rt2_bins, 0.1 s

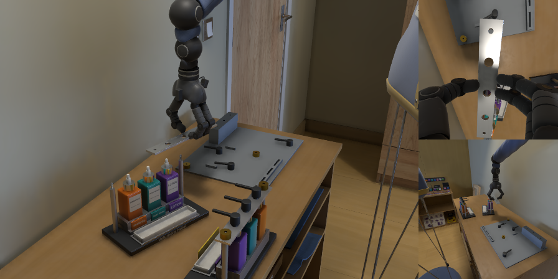R 695 -280 205, 1 0 -100, -73 69 0, 30, tips 0 -28 159, 15 24 160, -15 24 160. Base. Camera 705 1091 841, -5 -90 -43, -100 5 1

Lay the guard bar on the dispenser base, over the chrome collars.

0 139 144 128 128 128 125 230 128 128 128 128 128 128 128 128 128 128 128 128
